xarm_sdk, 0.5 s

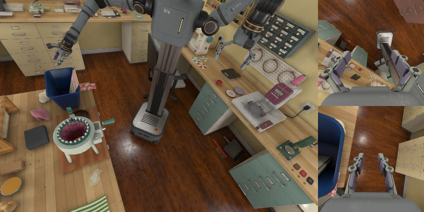R 399 -690 1050, 25 -55 -80, -55 -76 36, 40. L 402 337 1443, 0 0 -100, 0 -100 0, 106. Camera 1027 166 1756, -64 -7 -77, -32 93 18
right.set_servo_cartesian([399.2, -689.8, 1050.2, 155.9, -29.4, -23.6])
right.set_gripper_position(321)
left.set_servo_cartesian([401.5, 336.8, 1443.1, 180.0, 0.0, 0.0])
left.set_gripper_position(850)

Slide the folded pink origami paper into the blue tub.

right.set_servo_cartesian([384.0, -673.6, 1035.8, 134.7, -30.4, 4.7])
right.set_gripper_position(345)
left.set_servo_cartesian([401.8, 336.9, 1443.1, 179.9, 0.0, 0.0])
